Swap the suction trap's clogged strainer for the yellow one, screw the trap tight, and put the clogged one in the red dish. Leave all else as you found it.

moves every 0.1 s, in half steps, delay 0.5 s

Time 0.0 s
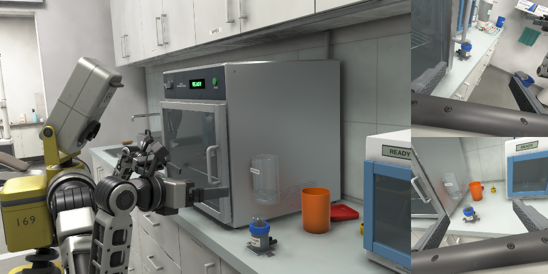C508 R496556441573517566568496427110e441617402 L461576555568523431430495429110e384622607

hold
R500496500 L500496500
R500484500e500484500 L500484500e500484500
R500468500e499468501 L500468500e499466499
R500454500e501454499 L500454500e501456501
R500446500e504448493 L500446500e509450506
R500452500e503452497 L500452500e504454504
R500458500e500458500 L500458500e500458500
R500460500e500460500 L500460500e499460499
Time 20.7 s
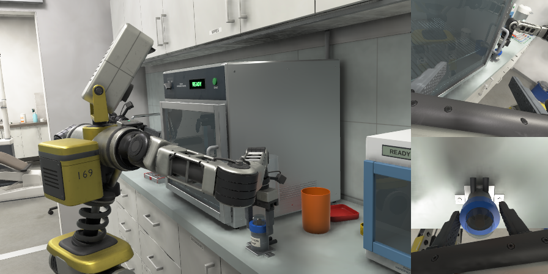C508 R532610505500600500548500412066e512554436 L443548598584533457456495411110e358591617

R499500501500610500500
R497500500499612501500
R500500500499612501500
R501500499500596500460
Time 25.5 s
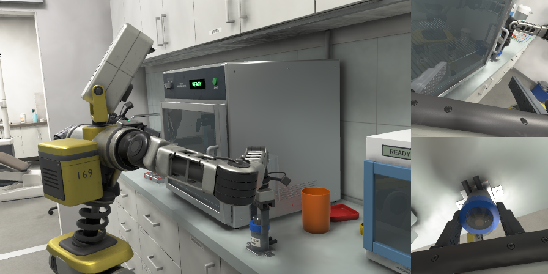C508 R532610505500600499552499415058e512554436 L443548598584533457456495411110e358591617

R499500499500610500500
R500500500500612500500
R500500500500612500500
R500500500500610500500
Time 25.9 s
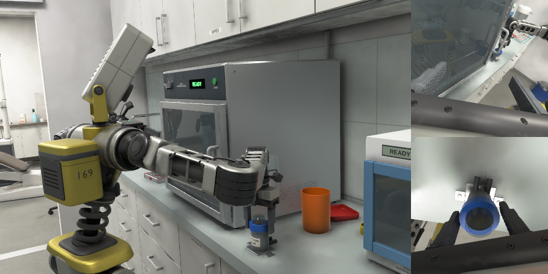C508 R532610505500600500565500424066e512554436 L443548598584533457456495411110e358591618

R500500500500610500500e499502499
R500500500500610500500
R500500500500596500460
R500500500500520500460
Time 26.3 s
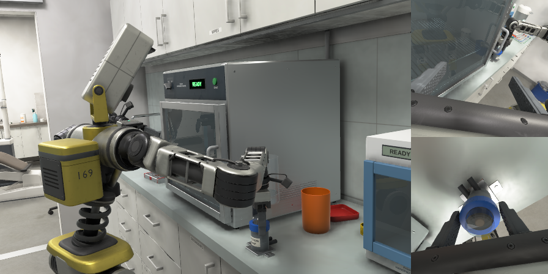C508 R532610505500600500487500401066e512555436 L443548598584533457456495411110e358591618

R500500500500436500460
R500500500500396500490
R500500500500388500490
R500500500500388500490
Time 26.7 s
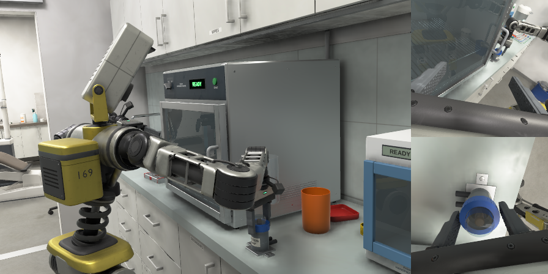C508 R532610505500600500421500439058e511556436 L443548598584533457456495411110e358591617

R500500500500390500500
R501500501500390500500e504486501
R501500501500388500500
R501500501500388500500
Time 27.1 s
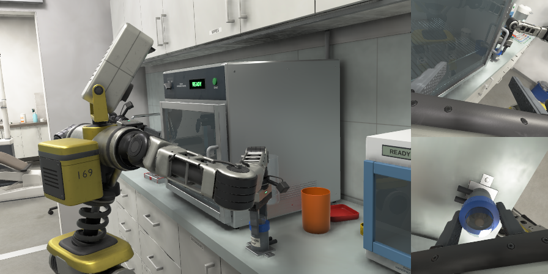C508 R532610505500600500471500404058e511555436 L443548598584533457456495411110e358591617

R501500501500404500510
R501500501500482500508
R500500500500564500500
R499500499500604500500e499502499
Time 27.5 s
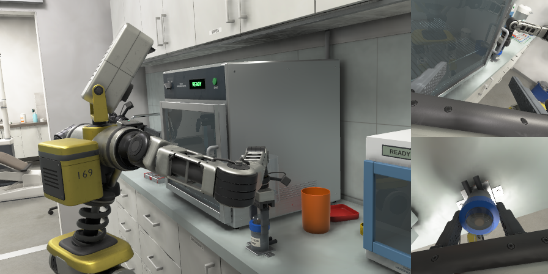C508 R532610505500600500552500414058e511554436 L443548598584533457456495411110e358591617

R500500500500610500500
R500500500500610500500
R500500500500612500500
R500500500499612501500
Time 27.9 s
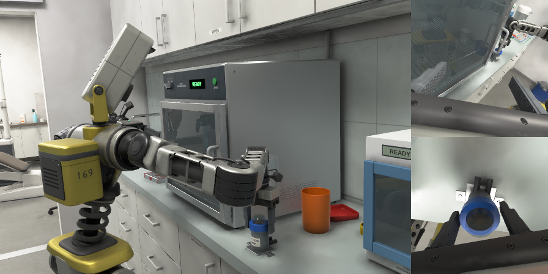C508 R532609505500600500565500424066e511554436 L443548598584533457456495411110e358591617

R500500500499610501500e501496499
R500500500500610500500
R500500500500596500460
R500500500500520500460
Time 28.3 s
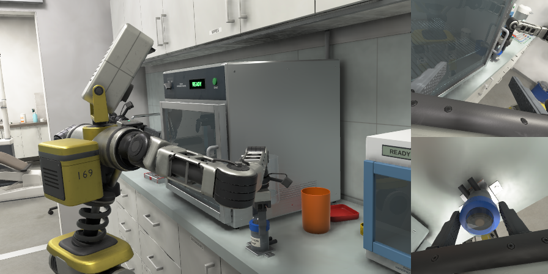C508 R532610505500600500487500401066e511555436 L443548598584533457456495411110e358591618

R500500500500436500460
R500500500500396500490
R500500500500388500490
R500500500500388500490
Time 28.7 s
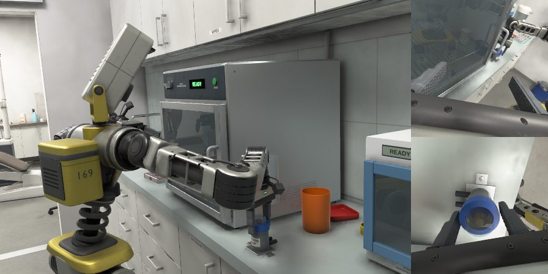C508 R532609505500600500420500439058e511556436 L443548598584533457456495411110e358591618

R500500500500388500500e501490499
R500500500500390500500
R500500500500390500500
R501500501500388500500
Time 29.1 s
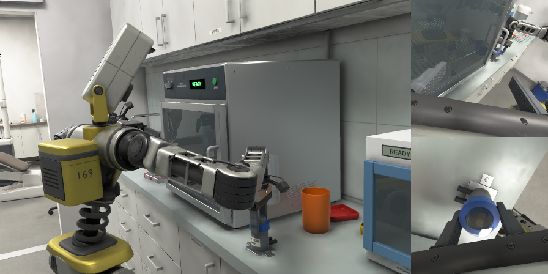C508 R532609505500600500471500404058e511555436 L443548598584533457456495411110e358591618

R501500501500396500500
R501500501501436501500
R500500500500476500500
hold
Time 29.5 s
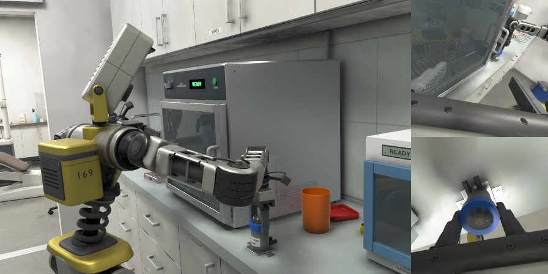C508 R532609505500600500551500414058e512554436 L443548598584533457456495411110e358591617

hold
R500500503500548500510
R500500503500594500508e501496499
R500500500500610500500
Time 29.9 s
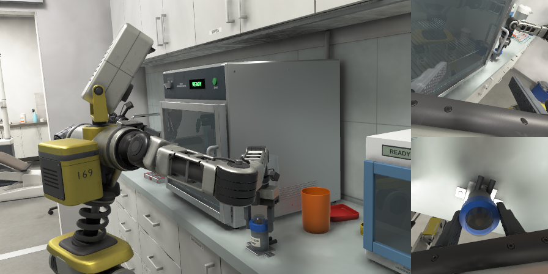C508 R532609505500600499586500450058e512554436 L443548598584533457456495411110e358591617

R499500499500610500500
R500500500500610500500
R500500500500610500500e499502499
R500500500500612500500
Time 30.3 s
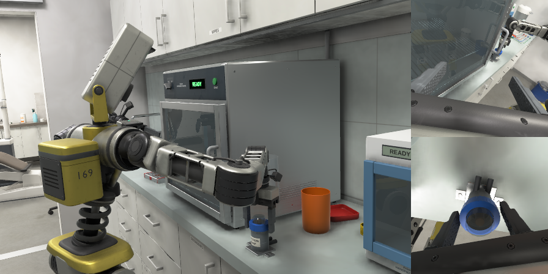C508 R532609505500600500565500424066e512553436 L443548598584533457456495411110e358591617

R500500500500596500460
R500500500500518500460
R501498499500436500460
R500498500500396500500
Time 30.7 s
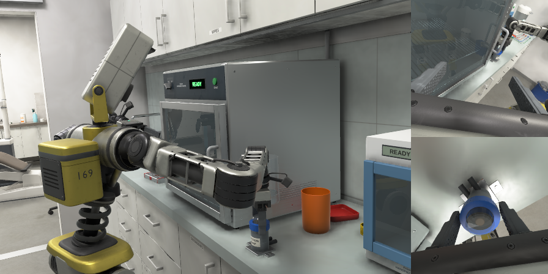C508 R532609505500600500487500401066e511555436 L443548598584533457456495411110e358591618

R500498500500390500460
R500498500500390500490
R500498500500388500490e503488500
R500498500500388500490
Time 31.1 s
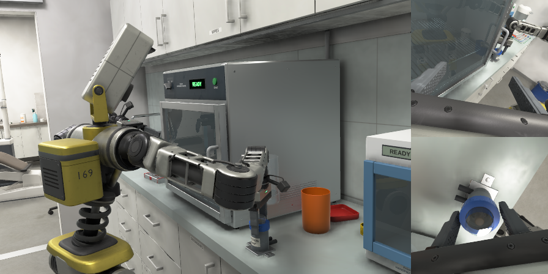C508 R532609505500600500472500404058e511555436 L443548598584533457456495411110e358591617

R501498501500396500500
R500498500500436500500
R500498500500478500500
hold
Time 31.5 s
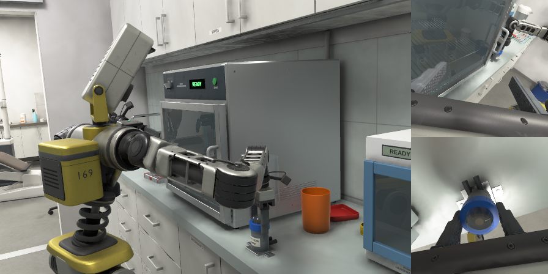C508 R532609505499600500552500414057e512554436 L443548598584533457456495411110e358591618

hold
hold
hold
R500500500500500500510
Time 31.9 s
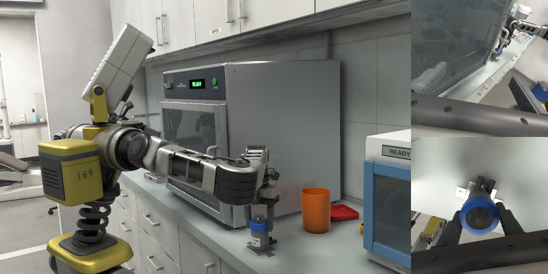C508 R532609505500600499586500449057e512553436 L443548598584533457456495411110e358591618

R500500500500500500509
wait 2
R500492500
R500476500
R500468500
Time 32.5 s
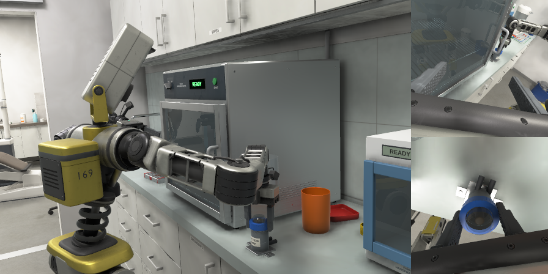C508 R532608505500600499586500449067e512553436 L443548598584533457456495411110e358591618

R500474500
R500484500
hold
hold
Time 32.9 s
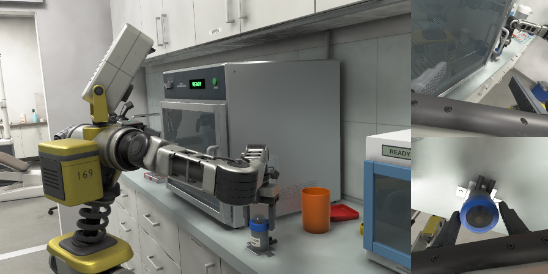C508 R532606505500600499586500449066e512553436 L443548598584533457456495411110e358591618

R500502500500500500460
R500502500500500500460
R500500500500500500460
R500500500500500500490
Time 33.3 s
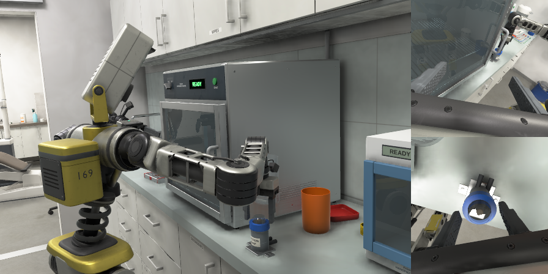C508 R532602505500600500586500449066e512553436 L443548598584533457456495411110e358591618

R500496500500500500490
R500474500500500500490
R501450499
R504440499
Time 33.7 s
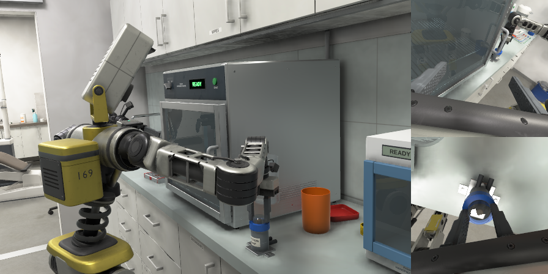C508 R532602505500600500586500449038e512553436 L443548598584533457456495411110e358591618

R513442498
R538466498500500500500
R562496496
R579528490
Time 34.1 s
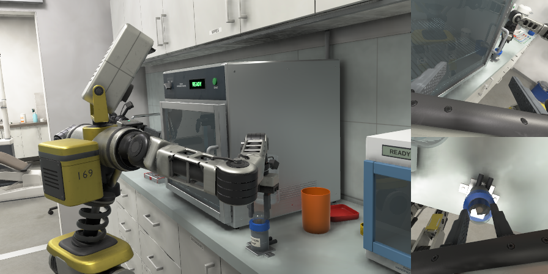C508 R532597505500600500586500449038e512553437 L443548598584533457456495411110e358591618

R580550483501502499500
R557562464
R526564442e470574476
R492560425500498500500e443606464
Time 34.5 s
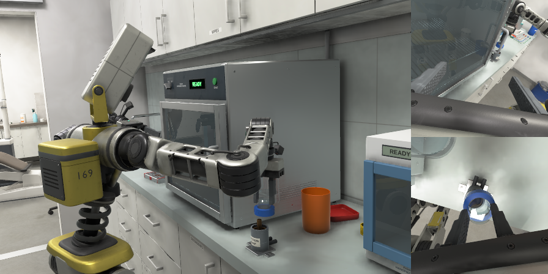C508 R540589505499600500586500449038e515547438 L443548598584533457456495411110e358591618

R469554420e424608463
R462544430e426580467
R468536444e440542473
R478534465e463508478
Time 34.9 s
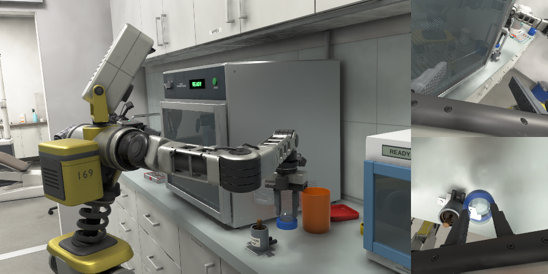C508 R552601497500600501586501449038e512552437 L443548598584533457456495411110e358591618

R488536483e481496488
R497532494
R500524500
R500512500
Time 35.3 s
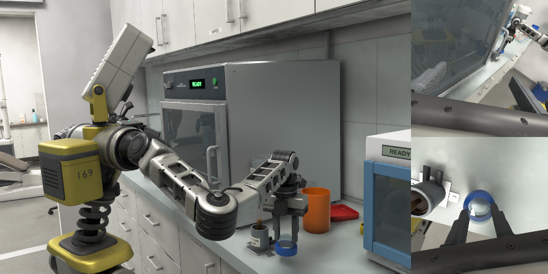C508 R545611482500600501586501449038e497570430 L443548598584533457456495411110e358591617

hold
hold
R500502500500500500522
hold
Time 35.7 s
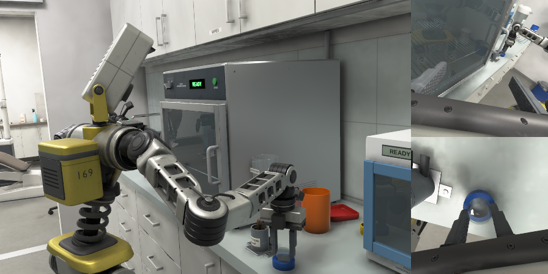C508 R544618480500600500586500449038e494569428 L443548598584533457456495411110e358591617

hold
hold
R500488500
R500466500
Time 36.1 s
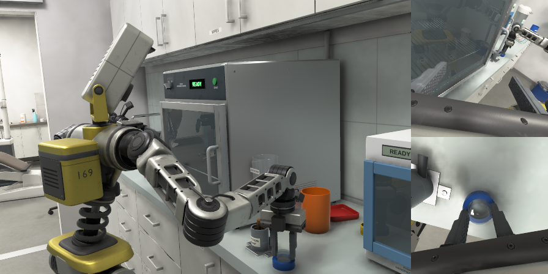C508 R544618480500600500586500449049e494570428 L443548598584533457456495411110e358591617

R500452506504496499500
R499452513511492494500
R496458527520490491500
R494462538525486491500
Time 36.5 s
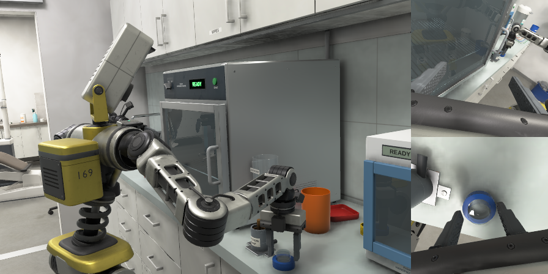C508 R544618479500600500586500449060e494570428 L443548598584533457456495411110e358591617

R489464548530484490492
R485468553530484490500
R481470554528486488500
R474474553528486488500
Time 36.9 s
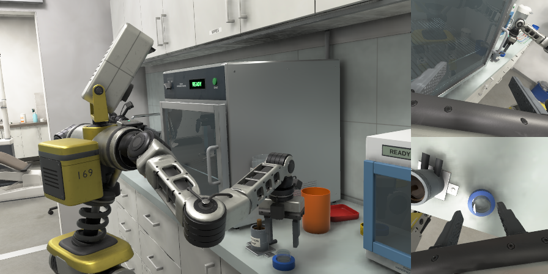C508 R544608483504600509589501454060e493571428 L443548598584533457456495411110e358591617

R468478550530484490490
R465482547528484491500
R470486540524488493500
R478494529517492494500
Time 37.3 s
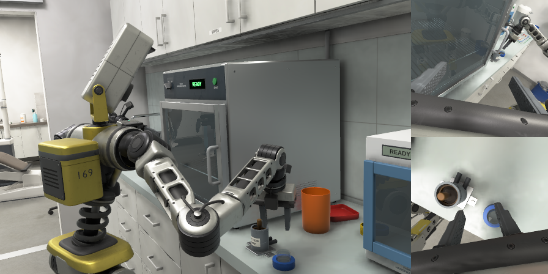C508 R541600494509595530594502465052e490576429 L443548598584533457456495411110e358591617

R488500516510496496500
R494502506504498499500
hold
hold
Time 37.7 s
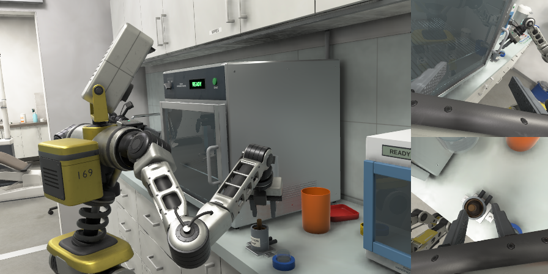C508 R534596504512586550597501476042e484583430 L443548598584533457456495411110e358591617

hold
hold
hold
hold
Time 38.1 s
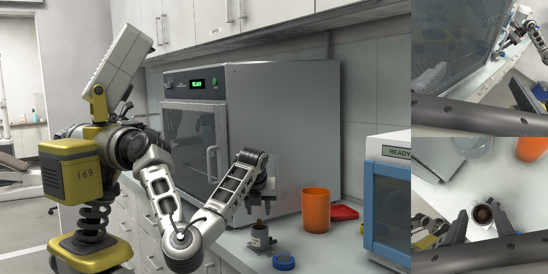C508 R532596506512583554597500478042e482586431 L443548598584533457456495411110e358591617

R500500497
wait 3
R500518500
R501532501
R500534500
R500528500
R500522500
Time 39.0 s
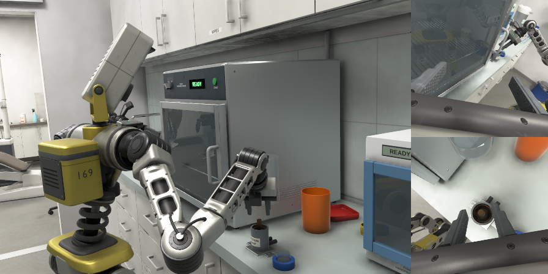C508 R532596505512583554597500478042e481586431 L443548598584533457456495411110e358591617

R500514500501500499500
R500508500
hold
hold
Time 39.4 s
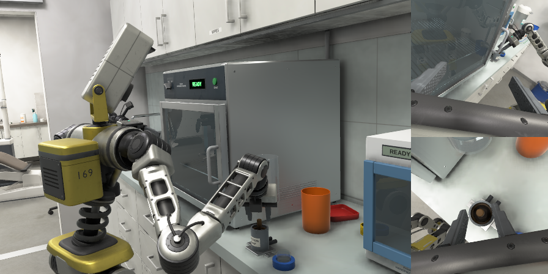C508 R532602505512583554597500478042e478587431 L443548598584533457456495411110e358591617

R500500500500500500460
R500498500500500500460
R500500500500500500470
R500500500
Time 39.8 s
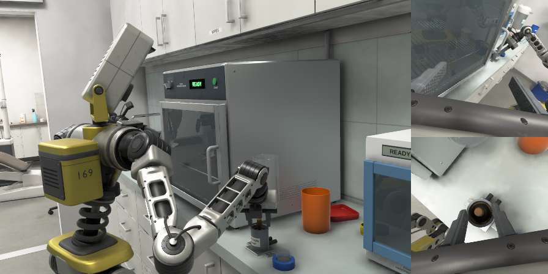C508 R532605506513583554597500478042e476588431 L443548598584533457456495411110e358591617

R500496500
R500472500
R500448500
R503442500500502500500
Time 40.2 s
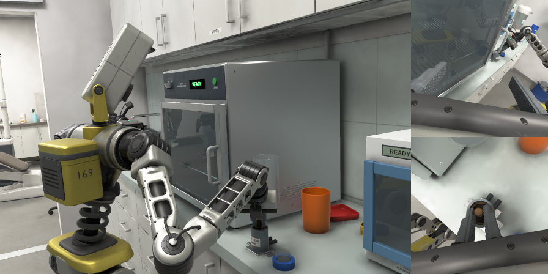C508 R532605506513583554597500478012e476588431 L443548598584533457456495411110e358591617

R511448500500506500500
R538464498500516500500
R566478498500526500500
R583492494500532500500
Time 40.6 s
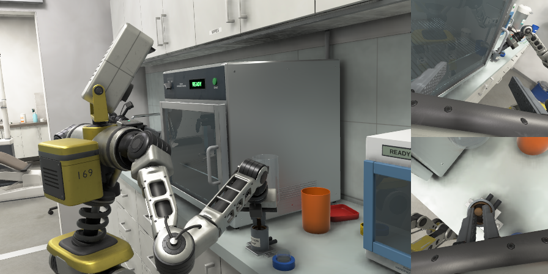C508 R532601505513583554597500478012e479587431 L443548598584533457456495411110e358591617

R590504493500536500500
R593514490500536500500
R593520487501536499500
R590530484500538497500
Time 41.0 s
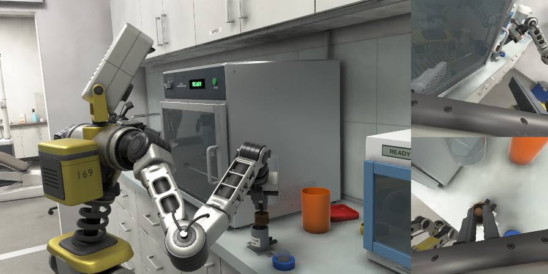C508 R538591505517583553595500469012e488583431 L443548598584533457456495411110e358591617

R585540482499538499500
R575552483500536500500e518486504
R559562485500532500500e511496505
R535562490499524499500
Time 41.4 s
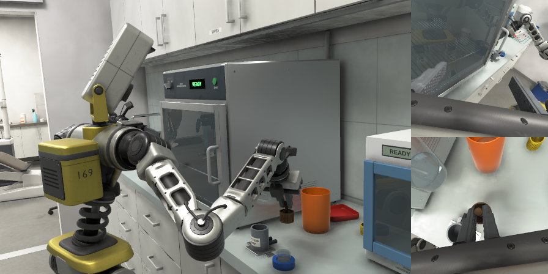C508 R557593503529583547584501446012e495578433 L443548598584533457456495411110e358591617

R515552496499516499500
R503538497500508500500
R500524500
R499514501
